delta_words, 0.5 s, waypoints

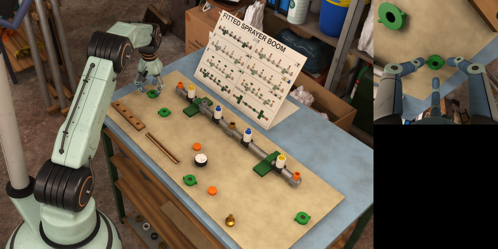R -136 1051 1246, 0 100 1, -72 -1 69, 52, tips 0 -34 147, 29 17 147, -29 17 147. Base. Camera 1104, 0 71 70, 100 0 0

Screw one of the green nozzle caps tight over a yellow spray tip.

R down 23 close 10t500505500i496498500m505497500
